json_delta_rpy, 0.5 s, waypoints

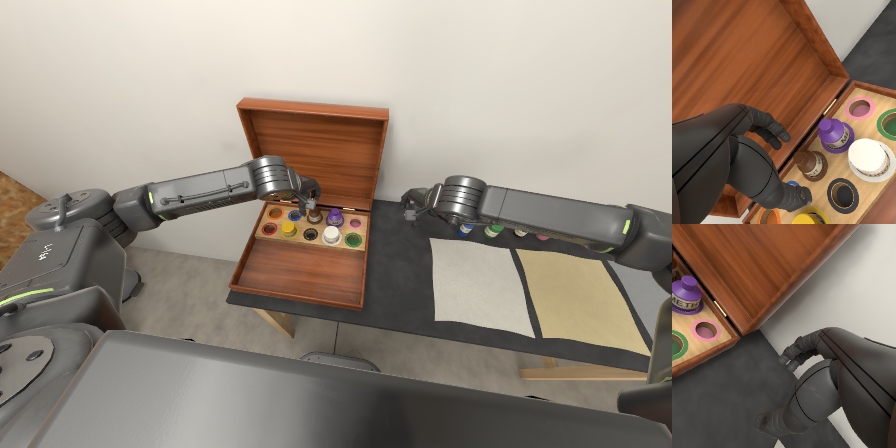R 508 -133 1002, 0 1 -100, 96 26 1, 56, tips 13 5 104, 20 73 106, 6 73 105, -8 34 56, -18 33 50. L 508 138 1001, 0 0 -100, -96 26 0, 51, tips 13 -8 105, 20 -71 105, 5 -71 105, -9 -34 55, -18 -33 50. Base. Head 8 55. Camera 125 10 1479, 56 8 -82, 14 -99 0

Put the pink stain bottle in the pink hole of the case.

{"right": {"position": {"x": 0.1, "y": 1.3, "z": -0.5}, "thumb": {"thumb_x": 0.1, "thumb_y": 0.5, "thumb_z": 0.0}, "index": {"index_x": 0.0, "index_y": 0.2, "index_z": 0.0}, "middle": {"middle_x": 0.0, "middle_y": 0.2, "middle_z": 0.0}, "ring": {"ring_x": -0.1, "ring_y": 0.0, "ring_z": 0.2}, "little": {"little_x": -0.1, "little_y": -0.7, "little_z": -0.8}}, "left": {"position": {"x": 0.0, "y": 1.3, "z": -0.1}, "grip": 0.64, "thumb": {"thumb_x": 0.1, "thumb_y": -0.5, "thumb_z": 0.0}, "index": {"index_x": -0.1, "index_y": 0.4, "index_z": 0.0}, "middle": {"middle_x": 0.0, "middle_y": -0.2, "middle_z": 0.0}, "ring": {"ring_x": 0.0, "ring_y": -0.1, "ring_z": 0.0}, "little": {"little_x": 0.6, "little_y": -0.2, "little_z": -0.8}}, "base": {"forward": -0.1, "left": -36.5, "turn_left": 0.0}}
